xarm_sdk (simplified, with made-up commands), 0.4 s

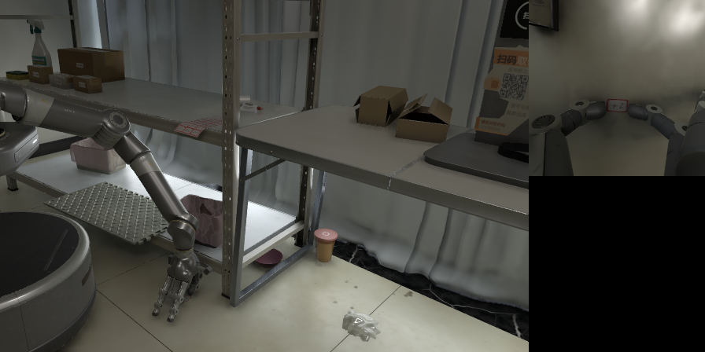R 587 65 3, 0 0 -100, -59 -81 0, 29, tips 0 -27 158, 30 125 157, 0 25 160, -30 124 157. Camera 614 -1237 957, 17 92 -36, 99 -16 3
arm.set_servo_cartesian([586.8, 65.4, 3.3, -179.7, -0.1, -36.1])
arm.set_gripper_position(160)
arm.move_thumb(0.0, -27.0, 157.5)
arm.move_index(30.3, 124.7, 157.1)
arm.move_middle(0.0, 25.0, 159.6)
arm.move_ring(-30.3, 124.4, 157.1)

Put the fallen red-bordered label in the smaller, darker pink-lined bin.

arm.set_servo_cartesian([586.7, 65.2, 0.0, -179.8, -0.1, -36.0])
arm.set_gripper_position(111)
arm.move_thumb(0.0, -22.2, 158.3)
arm.move_index(30.3, 124.6, 157.3)
arm.move_middle(0.0, 20.9, 160.2)
arm.move_ring(-30.3, 123.7, 157.6)
